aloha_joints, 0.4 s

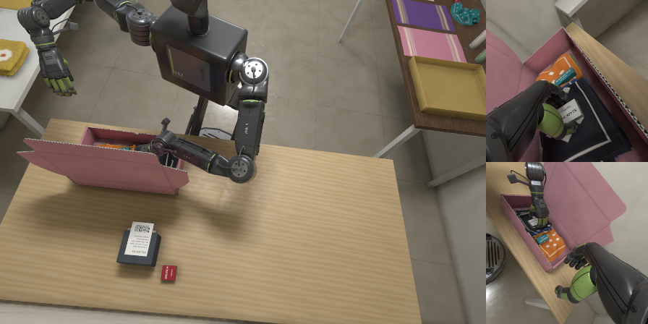R joints 95 110 -82 124 114 -69 -32, 299 -392 250, 0 0 -100, 71 70 0, 50, tips 15 14 124, 21 79 125, 4 79 125, -12 80 122, -28 82 109. L joints 67 22 -97 110 45 -51 33, 359 -75 35, 0 0 -100, -41 91 0, 40, tips 15 -20 124, 21 -74 125, 4 -75 125, -13 -74 122, -28 -76 110. Torso joints 435. Base. Camera 669 399 1082, -42 -10 -90, -43 90 10
[1.161, 0.379, -1.684, 1.921, 0.781, -0.895, 0.581, 0.41, 0.015, -0.020, 0.124, 0.021, -0.074, 0.125, 0.004, -0.075, 0.125, -0.013, -0.074, 0.122, -0.028, -0.076, 0.110, 1.661, 1.915, -1.438, 2.160, 1.991, -1.211, -0.557, 0.52, 0.015, 0.014, 0.124, 0.021, 0.079, 0.125, 0.004, 0.079, 0.125, -0.012, 0.080, 0.122, -0.028, 0.082, 0.109, 0.435, 0.000, 0.000, 0.000]

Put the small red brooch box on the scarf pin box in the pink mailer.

[1.160, 0.379, -1.685, 1.920, 0.780, -0.894, 0.581, 0.53, 0.015, -0.014, 0.124, 0.021, -0.080, 0.125, 0.004, -0.080, 0.125, -0.013, -0.080, 0.122, -0.028, -0.081, 0.109, 1.661, 1.915, -1.438, 2.159, 1.991, -1.211, -0.556, 0.51, 0.015, 0.014, 0.124, 0.021, 0.079, 0.125, 0.004, 0.079, 0.125, -0.012, 0.080, 0.122, -0.028, 0.081, 0.110, 0.435, 0.000, 0.000, 0.000]
